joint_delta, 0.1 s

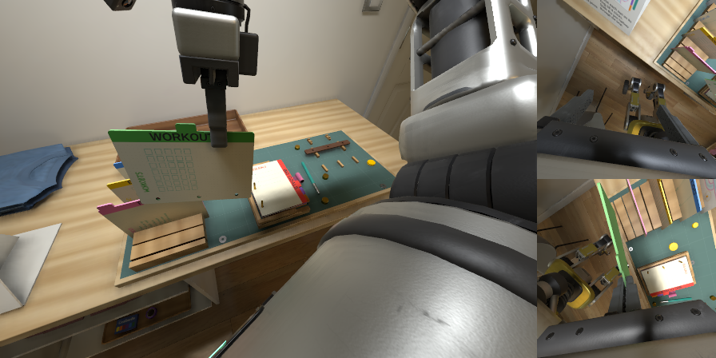R joints 133 51 -99 121 -48 88 12, 299 -139 289, -6 19 -98, 85 -50 -14, 2. L joints 157 56 -115 112 135 -107 54, 298 248 364, 0 0 -100, 0 -100 0, 110. Torso joints 356. Base. Head -41 48. Camera 99 -52 428, 51 -45 -74, -66 -75 0

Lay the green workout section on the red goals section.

R470632487535511462516498 L500500500500500500500500 B500500500
